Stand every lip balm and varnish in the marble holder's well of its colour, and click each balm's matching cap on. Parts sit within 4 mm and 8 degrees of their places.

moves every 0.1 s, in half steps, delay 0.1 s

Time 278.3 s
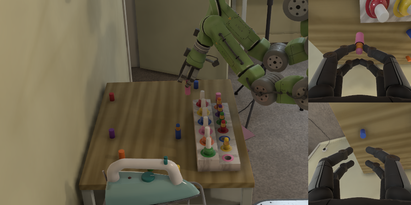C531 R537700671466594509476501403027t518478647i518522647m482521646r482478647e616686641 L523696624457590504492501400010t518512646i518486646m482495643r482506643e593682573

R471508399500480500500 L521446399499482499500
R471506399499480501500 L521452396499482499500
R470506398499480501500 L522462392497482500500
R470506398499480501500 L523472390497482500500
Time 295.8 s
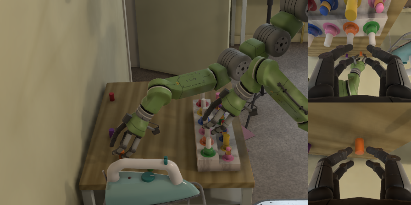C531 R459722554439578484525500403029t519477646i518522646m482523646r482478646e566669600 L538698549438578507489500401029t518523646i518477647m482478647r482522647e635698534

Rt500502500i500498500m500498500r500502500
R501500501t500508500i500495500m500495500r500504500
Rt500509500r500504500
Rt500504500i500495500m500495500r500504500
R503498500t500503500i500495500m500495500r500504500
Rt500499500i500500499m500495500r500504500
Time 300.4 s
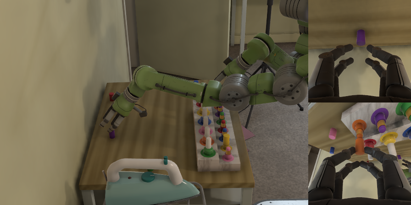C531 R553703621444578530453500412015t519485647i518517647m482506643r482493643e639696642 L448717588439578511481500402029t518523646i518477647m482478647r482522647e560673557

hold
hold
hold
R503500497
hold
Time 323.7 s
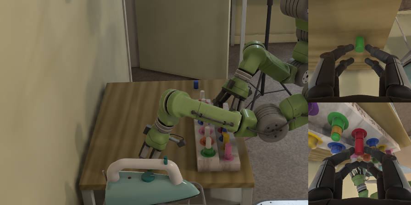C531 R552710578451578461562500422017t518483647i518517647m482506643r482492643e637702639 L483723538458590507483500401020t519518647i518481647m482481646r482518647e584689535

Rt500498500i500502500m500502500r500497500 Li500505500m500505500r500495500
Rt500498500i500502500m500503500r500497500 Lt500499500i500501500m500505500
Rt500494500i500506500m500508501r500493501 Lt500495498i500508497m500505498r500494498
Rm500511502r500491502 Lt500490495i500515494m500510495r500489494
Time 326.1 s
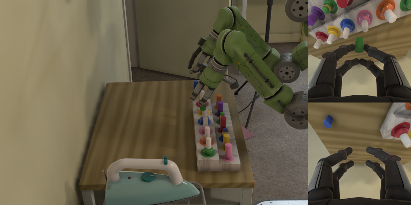C531 R534701655448585496506499400030t518477646i518523646m482522646r482478646e624695637 L536691582461590520454500411016t519515647i518483647m482492643r482507643e612685543

R500552591501522496500 L577526561499514499500t500492497i500513495m500502500
R501556578501520496500e502508504 L567542552501512499500t500490496i500515494m500504499r500496498
R501558564503516497500e506500500 L551552539501510499500t500489496i500516494m500505499r500495498e531530485
R501552537501510499500 L530548523t500490496i500515494r500496498
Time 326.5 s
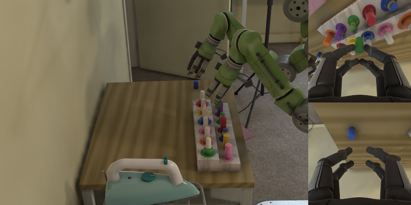C531 R534713672451587503492499400030t518477646i518523646m482522646r482478646e624697638 L549699593463590522447499415016t519515647i518483647m482493643r482506643e619690541

R502538516 L516536509m500503498
R502520504503502500500e504516498 L507518501i500514495m500502499r500498499e506508497
R501506499 L503506500t500491497i500513495
hold
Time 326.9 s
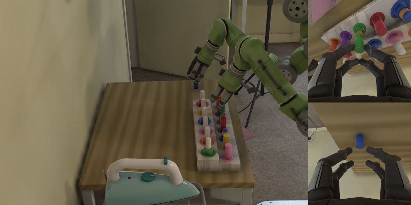C531 R534719674451587505490500401030t518477646i518523646m482522646r482478646e625700638 L551704594464591523446500416016t519515647i518483647m482493643r482506643e621692540

hold
Lm500502499
hold
Li500512496m500501500r500499500
L503500497t499492497
hold
Li500511496m500500499r500499500
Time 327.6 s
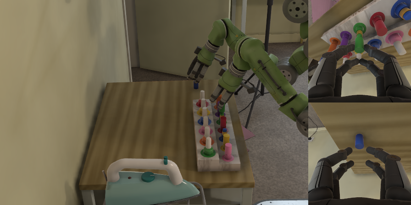C531 R534718674451587505490500401030t518477646i518523646m482522646r482478646e625699638 L551704594464591523446500416016t518515647i518483647m482493644r482507644e621692540

hold
Lt500493497m500499500r500500499
R501502499
R501510499499500501500 L503500500t501492497m500501500r500499499
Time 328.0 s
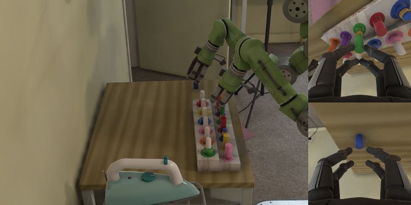C531 R534719674451587505490500401030t518477646i518523646m482522646r482478646e625700638 L551704594464591523446500416016t518515647i518483647m482492644r482507643e621692540

R501514499 L503508500t501490496i500514495m500504499r500497499
R503512500 L503522500t500489496i500516494m500506498r500495498
R503510500 L501532499r500495498
R501510499 L501534499
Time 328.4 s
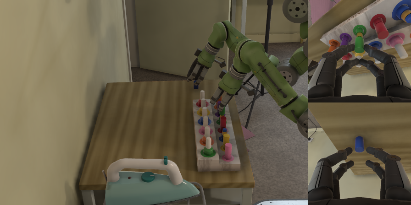C531 R534721674450587505490500401030t518477646i518523646m482522646r482478646e626700637 L551708594464591523446500416016t518515647i518483647m482493643r482506643e622695539

R501506499 L501526499i500515494m500503498r500497499
R501502499
Lt500491496i500514495m500502499r500498499
hold
hold
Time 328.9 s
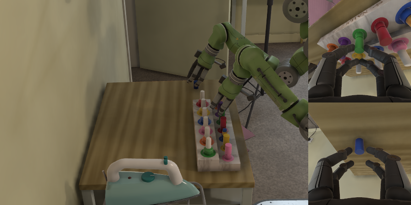C531 R534722674450587505490500401030t518477646i518523646m482522646r482478646e626701637 L551711594464590523447500416016t518515647i518483647m482493643r482506643e623696538

R501500499t500505500i500495500m500496500r500504500 Lt500495499i500507498m500501500r500499500
R501502499t500510500 L501500499t500500501i500501500m500501500r500500501
Rm500496500r500504500 Lt500501500i500499500m500499500r500501500
Rt500504500i500495500m500496500r500504500 Lt500501500i500498500m500498500r500502500
Rt500499500i500499500m500496500r500504500 Lt500502499i500498499r500502499
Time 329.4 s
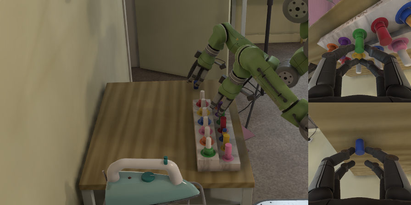C531 R534723674450587505490500401018t518485647i518519647m482518646r482482646e626701637 L551711594464591523446500416019t518516647i518482647m482492644r482507644e623696538

Rm500496500r500504500 Lt500503500i500497500m500497500r500503500
Rt500505499i500495498m500497499r500503499 Lt500506500i500494500m500491502r500510502
Rt500510497i500488496m500491496r500509496 L501496499t500505500i500496500m500489502r500512503
Rt500514494i500482493m500485493r500515493 L501486499i500498500m500490502r500511502
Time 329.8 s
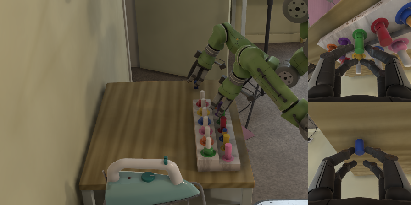C531 R534723674450587505490500401017t518485647i518518647m482514646r482486646e626701637 L551711594464591523446500416027t518521647i518478647m482486644r482513644e623696538

R503496497i500481492 L501472496r500507502
R500478489501498501500t500513494i500480492m500491496r500509496 L497456492500498500500m500496501r500504501
R495458473501496501500t500513495 L491444483500496500500
R487444447501492499500 L481446468500492500500
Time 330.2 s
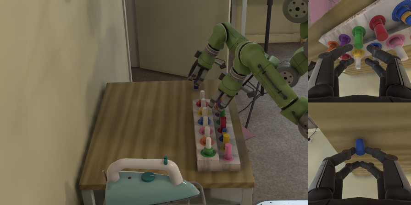C531 R534720672450586505491500400015t518486646i518518646m482506642r482494642e626700637 L551704593464591522447500415030t518523647i518477647m482478646r482522646e621692540

R482438423501486499500 L472454454500486500500
R487434408500482500500 L466470446500484500500
R496436405499482501500 L463480440500484500500
R507436405499484501500 L460488438500482500500
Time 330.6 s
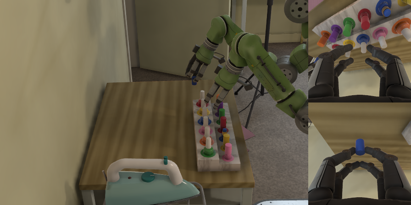C531 R531707656450587500501501400015t518486646i518517646m482506642r482494642e623696637 L544696583462591519455500411030t518523647i518477647m482478646r482522646e618688540

R517438406499484499500 L461492439499482501500
R522442403499482499500 L463494438499482501500
R525450400500480500500 L463496438500482503500
R525462397499480501500 L461500439500482500500
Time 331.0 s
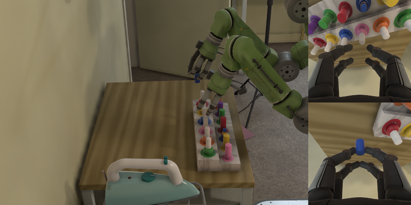C531 R534695636451587494512501401015t518486646i518517646m482506642r482494642e623691635 L535695570460591514467500406030t518523647i518477647m482478646r482522646e615688540

R525474394499480499500 L461502439500482500500
R525486392499480499500 L461504439499480501500
R526494390499480499500 L461506439499480501500
R528498389497480500500 L463508440499482501500
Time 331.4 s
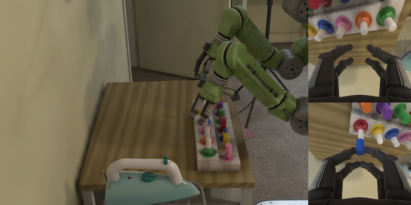C531 R539691614452587488526501403015t518486646i518517646m482506642r482494642e623689633 L527696557459591509480501402030t518523647i518477647m482478646r482522646e610688539

R526498390499480501500e497494489 L464510442499484501500
R526500390500480500500e492494485 L469508451499486501500
R528504389499478499500 L476508461500488500500
R528512392497478500500 L485506472500492500500
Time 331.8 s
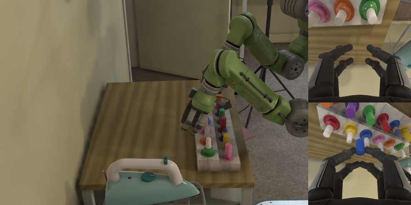C531 R544691590454587482539501408015t518486646i518517646m482506642r482494642e621688629 L519698546458591504491500400030t518523647i518477647m482478646r482522646e606688538

R526524396497480500500 L490504482499494501500
R522540406497482500500 L496500493
R519550422500486500500
R513548451499490501500
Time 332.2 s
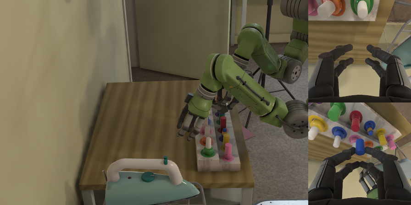C531 R549697569457587475551501414015t518486646i518517646m482506642r482494642e619692624 L517699542457590502494500400030t518523647i518477647m482478646r482522646e605689537

R506538476
R503522491
hold
hold
